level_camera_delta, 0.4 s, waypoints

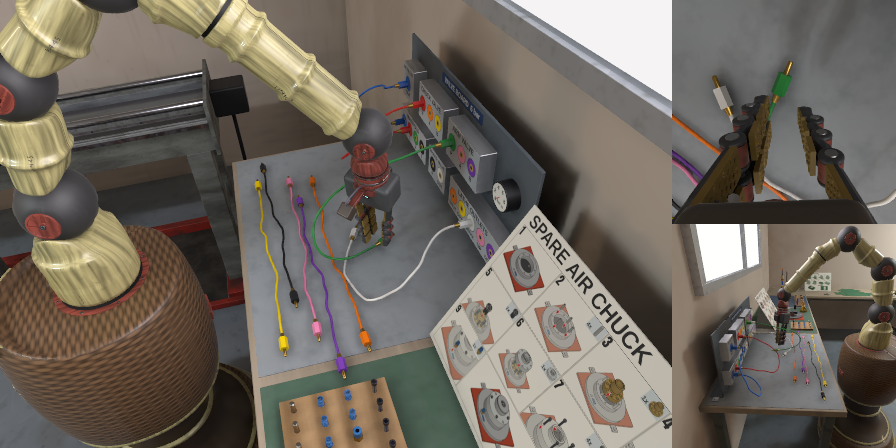R 25 686 733, 4 98 20, 83 8 -55, 27. Base. Camera 1506, -6 66 75, 100 9 0

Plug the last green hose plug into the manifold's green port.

R497505505502507499495 B500500500
